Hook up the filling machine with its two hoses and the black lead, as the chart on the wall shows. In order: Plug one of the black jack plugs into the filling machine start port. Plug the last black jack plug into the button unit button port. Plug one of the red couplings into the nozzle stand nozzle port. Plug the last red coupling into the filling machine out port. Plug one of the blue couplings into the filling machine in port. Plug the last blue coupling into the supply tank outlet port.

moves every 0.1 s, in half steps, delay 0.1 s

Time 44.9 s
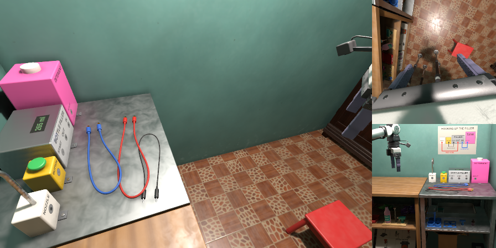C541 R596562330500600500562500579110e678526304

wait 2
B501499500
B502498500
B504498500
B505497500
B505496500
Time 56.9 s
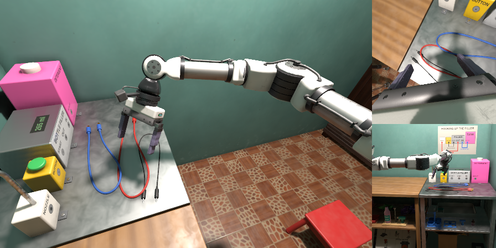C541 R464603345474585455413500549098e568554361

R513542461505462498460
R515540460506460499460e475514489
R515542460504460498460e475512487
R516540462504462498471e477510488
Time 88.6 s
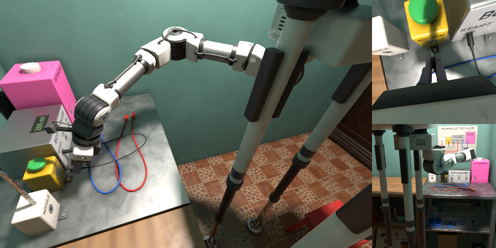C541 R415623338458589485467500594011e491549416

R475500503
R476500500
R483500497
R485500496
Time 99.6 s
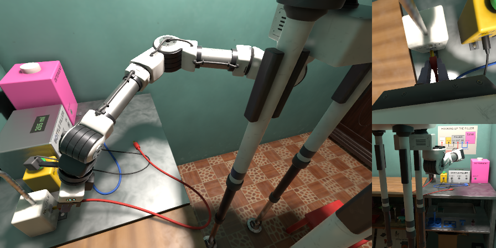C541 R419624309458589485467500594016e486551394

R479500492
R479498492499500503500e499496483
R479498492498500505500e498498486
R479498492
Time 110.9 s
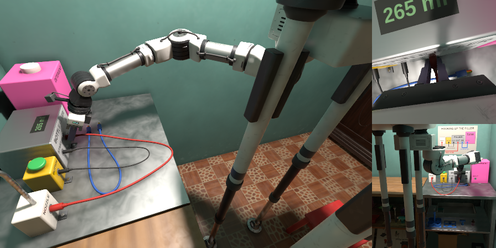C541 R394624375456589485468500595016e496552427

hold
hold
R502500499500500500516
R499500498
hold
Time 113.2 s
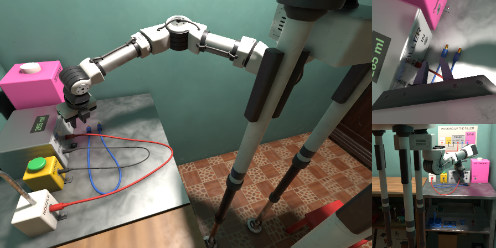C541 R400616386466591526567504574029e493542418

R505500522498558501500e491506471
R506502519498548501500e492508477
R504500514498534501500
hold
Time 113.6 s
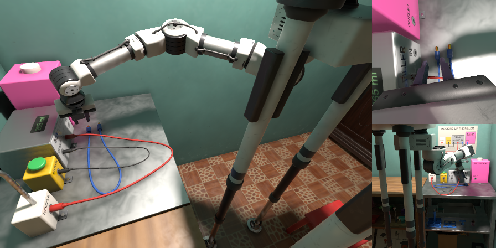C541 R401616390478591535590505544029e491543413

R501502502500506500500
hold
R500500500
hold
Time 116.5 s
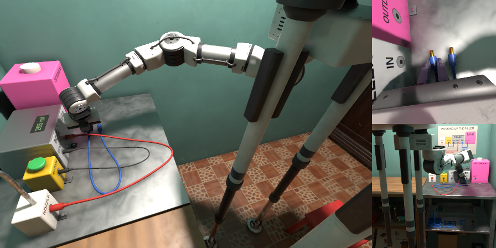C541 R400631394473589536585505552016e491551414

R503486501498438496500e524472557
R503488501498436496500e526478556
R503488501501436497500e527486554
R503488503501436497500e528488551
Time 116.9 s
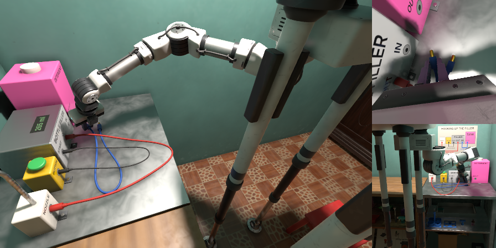C541 R400628394462590521554503584016e496546426

R503488503500436496500
R503486503500436496500
R503490501501436497500
R501490502502436499500e522510534
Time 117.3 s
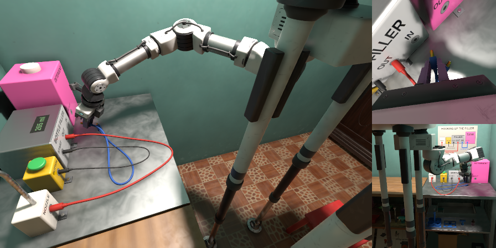C541 R401625395458591503511502599016e501546435

R498492501502436499500e513516523
R490492498502442499500e508520512
R482498495501458497500e495522494
R476500491502476499500
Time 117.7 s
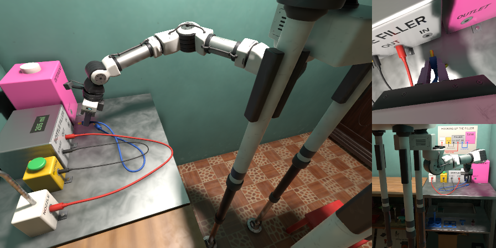C541 R399624395461591488472501596016e502550437

R483498492502490499500
hold
hold
hold
hold
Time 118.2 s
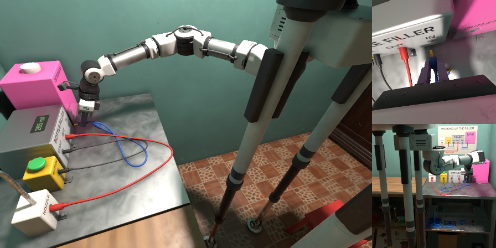C541 R397624394461591487468500595016e501551435

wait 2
R498500501
R488500503
R477502504
R474502501
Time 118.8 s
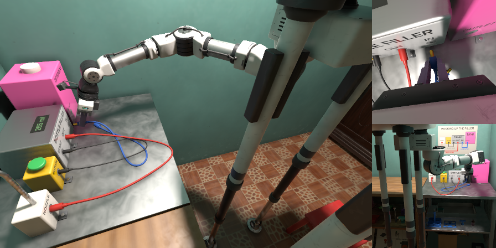C541 R395624394462591487468500595016e500552433

R476500496
R477498493
R476500491
R479500492499500503500
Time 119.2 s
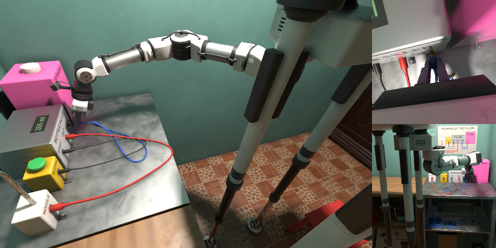C541 R390624393462592487468500595016e497554428

R476502491
R479502492
R477502493500500504500
hold
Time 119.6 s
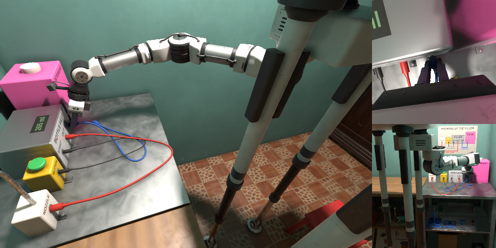C541 R388624393462591487468500595016e495556425

hold
hold
R492502497
R497502499
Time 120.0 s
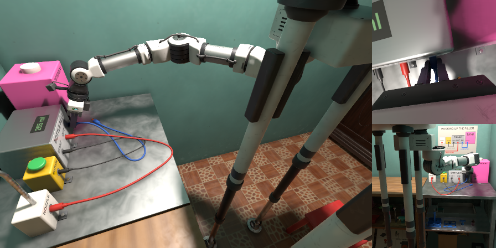C541 R388624393461591487468500595016e495556426

R502502499e508490512
R504500500
hold
hold
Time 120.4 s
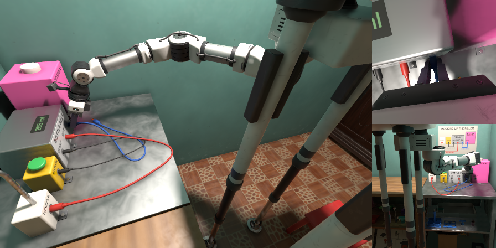C541 R388624393460591487468499595016e496554427

R502500499497498499516
R499500498
R499500498500500500500
hold
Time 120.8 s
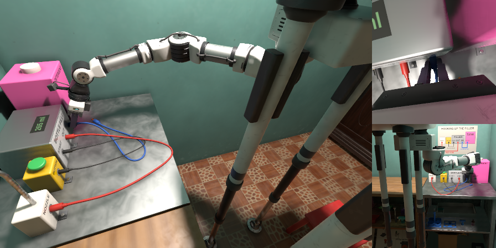C541 R388624393460590486468500595016e496555427

hold
hold
hold
hold
R509480505500502500500
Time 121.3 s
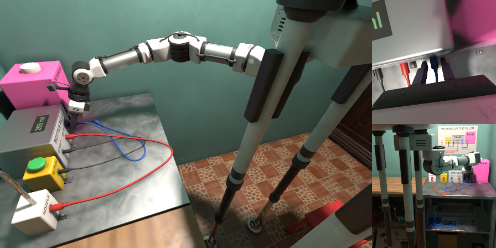C541 R388624392460590486468500595032e496555427

R519462509500506500500
R521460512500520500500
R521474512500532500497
R520484515500538500500e513460514
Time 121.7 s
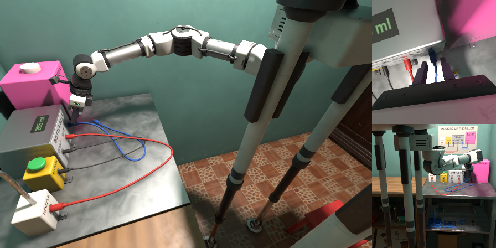C541 R392617394458590492480500598032e499548432

R522488519501538502500e512460512
R523492522501540502500e509468509
R525500521500540500500e507474506
R524500520500540500500
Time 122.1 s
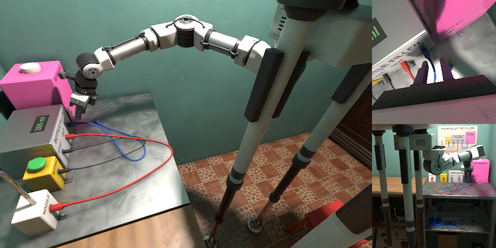C541 R397615398456590504508500600029e501541434

R525502521501540502500
R525502521501540502500
R526502523501540502500
R523502522501540502500e503482497
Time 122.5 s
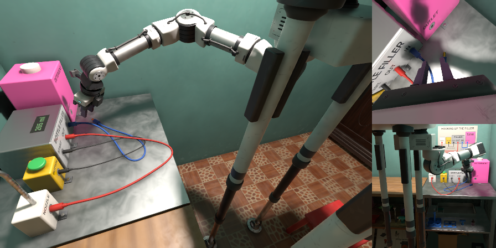C541 R402616403458589516536500593029e502538435

R523502521500536500500e499482492
R520502515500528500500
R514500511500522500500
hold
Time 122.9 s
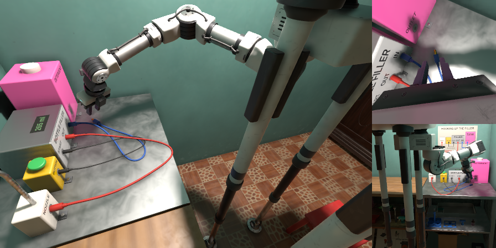C541 R406616406462589525556500583029e502535434

R503500501500504500500
hold
hold
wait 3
R496518502500498500497
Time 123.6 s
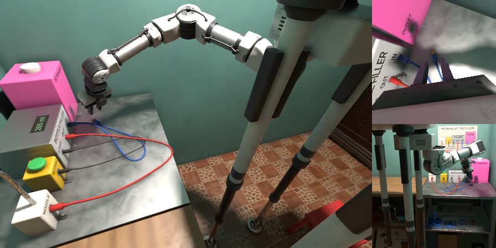C541 R406616406463589526557500582029e502535434

R493538503501496502500
R491558504502496504500
R489562505502496504500e488534492
R490556502501496502500e490530492
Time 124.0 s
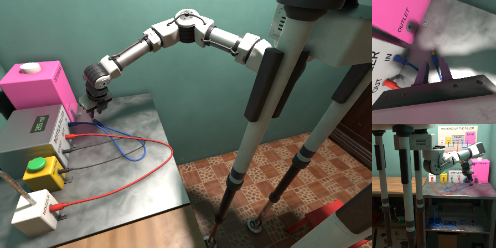C541 R405625407461588526555500583026e500541433

R493544503e490526492
R494534505501498502500
R495528504
hold
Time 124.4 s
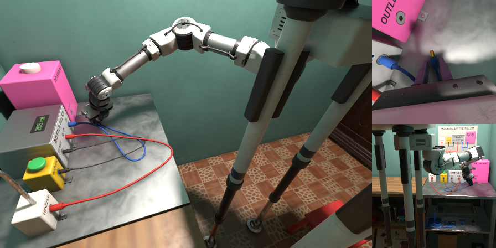C541 R403634408460588526554500584026e499546432

hold
hold
R499506498500500500473
hold
hold
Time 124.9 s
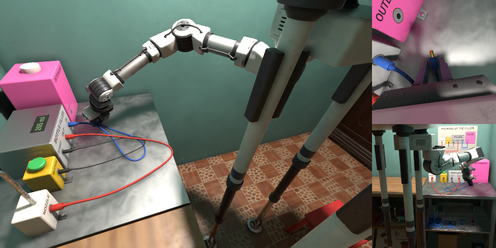C541 R403634408460588526554500584026e499546432

hold
hold
hold
hold
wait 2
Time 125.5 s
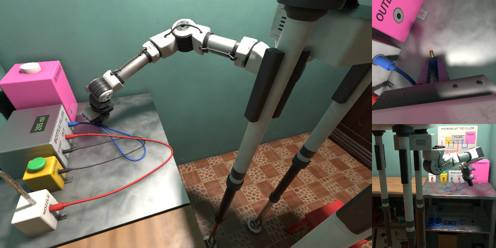C541 R403634408459588526554500584016e499546432

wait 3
R498490501499496498500
R498474501499490498500
R495464504499478498500
R496470506497468499500e519484527
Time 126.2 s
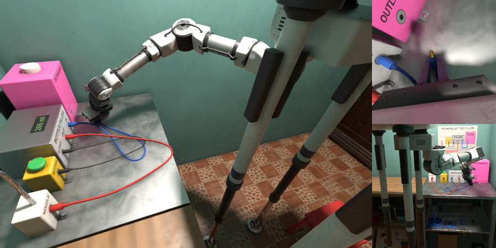C541 R403631408459588524549500587016e501544434

R493476508497464497500e518488525
R490480511498462496500e517494523
R489482514498460496500
R486486517498460496500
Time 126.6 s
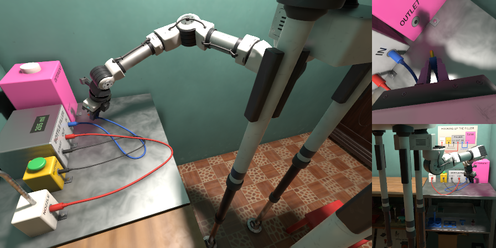C541 R401626410456589511525500597016e504543439

R483490516500462496500
R481492517500462496500
R481494515500460496500
R479498516501460497500
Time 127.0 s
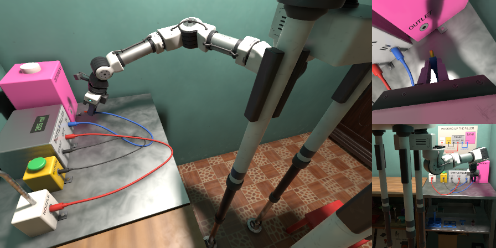C541 R398624414458591499497500600016e505548441

R477500513501462497500e491528489
R477500506501466497500e484520479
R473500499501476497500
R470502496500486500500
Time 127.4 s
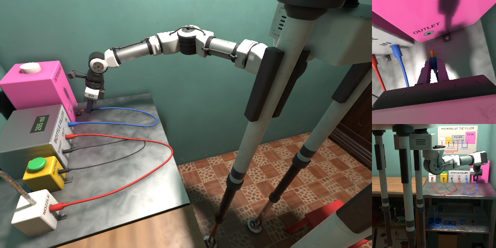C541 R393624416461591489472500596016e502554437

R480502496500494500500
hold
R499500503
hold
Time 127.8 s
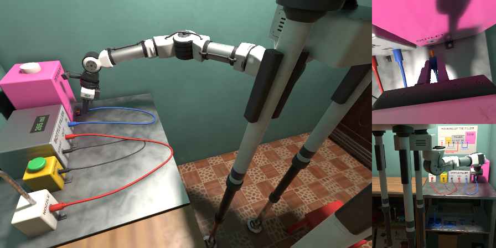C541 R390624415462591487468500595016e500555434

hold
hold
R500500500500498500500
hold
hold
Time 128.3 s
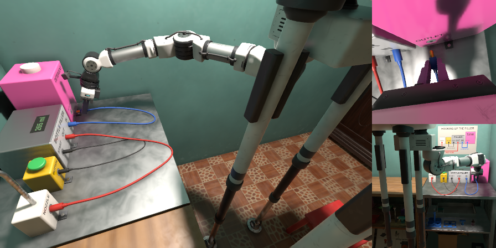C541 R390624416462591487467500595016e500556434

hold
R489500501
R478500501
R474500496
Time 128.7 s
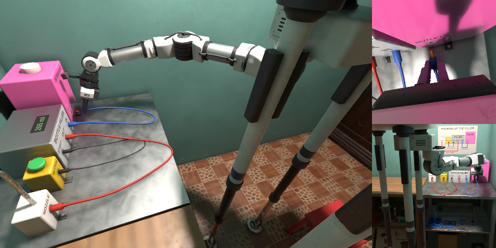C541 R388624416462592487467500594016e498557432

R478500495
R477500493
R476500491
R478500490
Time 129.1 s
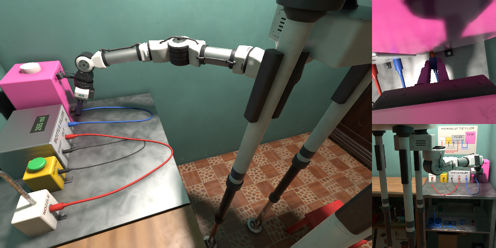C541 R383624415463592487467500595016e495559424

R476500491
R479500492500500504500
R478500490
hold
